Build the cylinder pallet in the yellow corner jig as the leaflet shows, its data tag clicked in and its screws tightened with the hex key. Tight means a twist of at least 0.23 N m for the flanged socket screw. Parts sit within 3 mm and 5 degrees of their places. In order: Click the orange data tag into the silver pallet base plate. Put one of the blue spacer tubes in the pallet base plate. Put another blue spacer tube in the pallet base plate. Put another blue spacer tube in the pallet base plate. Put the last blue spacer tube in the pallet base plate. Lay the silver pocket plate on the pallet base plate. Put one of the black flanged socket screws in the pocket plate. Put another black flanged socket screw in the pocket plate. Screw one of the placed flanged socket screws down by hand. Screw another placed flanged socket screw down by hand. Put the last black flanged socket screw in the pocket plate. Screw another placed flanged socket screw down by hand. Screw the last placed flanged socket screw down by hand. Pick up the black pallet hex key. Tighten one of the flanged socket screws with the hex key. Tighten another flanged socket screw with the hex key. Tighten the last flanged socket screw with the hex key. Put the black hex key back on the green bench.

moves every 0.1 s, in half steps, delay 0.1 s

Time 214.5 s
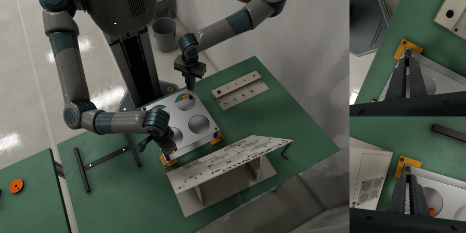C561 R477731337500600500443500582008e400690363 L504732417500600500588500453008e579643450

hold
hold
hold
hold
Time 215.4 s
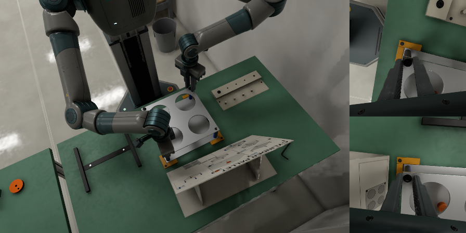C561 R477731337500600500457500590022e400690364 L504732417500600500580500440022e579643450

R494498502502370499500 L498498501499370498500
R497498502502368499500 L497498502500366500500e503522508
R497498502502366499500 L498498501500366500500
R498496501502366499500 L498498501500366500500
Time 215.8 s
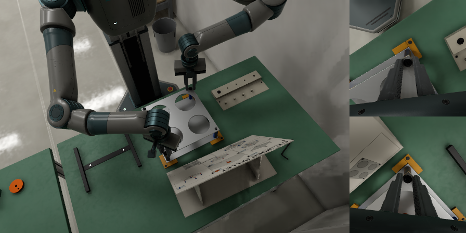C561 R477731337500600500405500532022e395675356 L504732417500600500599500515022e580647451

R498496501502366499500 L498498501500368500500
R498498501500368500500 L498498501500368500500
R498498501500368500500 L498498501500368500500e502526509
R498498501500368500500 L498498501499366498500
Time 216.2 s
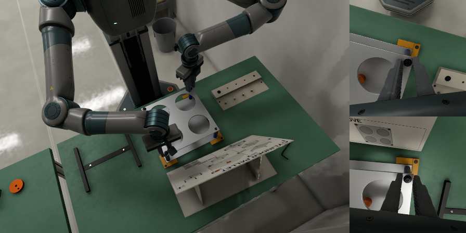C561 R477731337500600500412500453022e393670354 L504732417500600500557500582022e580652452

R498498501502368499500 L498500501499366498500
R498498501502366499500 L498498501500368500500
R500498503500366500500 L497500502500368500500e501524507
R500498503500366500500 L498498501500368500500
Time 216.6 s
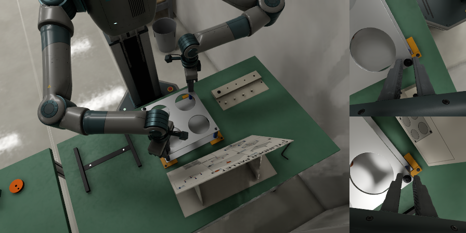C561 R477731337500600500474500403022e393666353 L504732417500600500479500598022e580657454

R500496503500368500500 L498498501499366498500
R498498501500368500500 L498498501499366498500
R498498501500368500500 L497498502500368500500
R498498501500368500500 L498498501500368500500e499526508
